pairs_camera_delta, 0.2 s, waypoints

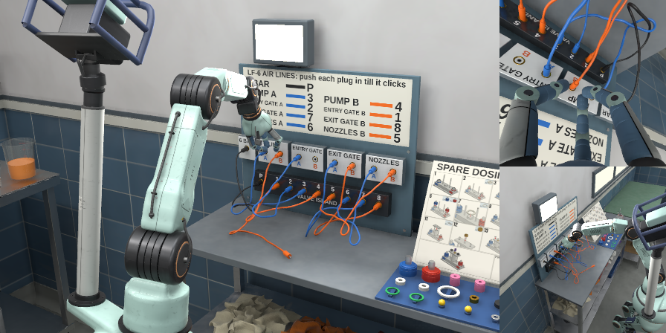R 54 -64 1908, 30 63 71, -86 -14 49, 16, tips 0 -32 147, 6 4 146, -8 4 147. Base. Camera 1677, -3 -95 -32

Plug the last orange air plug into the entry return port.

position x=-8 y=+16 z=-41 rotation rx=+1.0 ry=+9.6 rz=+4.3 grip=-1 thumb thumb_x=+0 thumb_y=-1 thumb_z=-1 index index_x=-1 index_y=+0 index_z=+0 middle middle_x=+1 middle_y=+0 middle_z=+0 | base forward=+0 left=+0 turn_left=+0.0
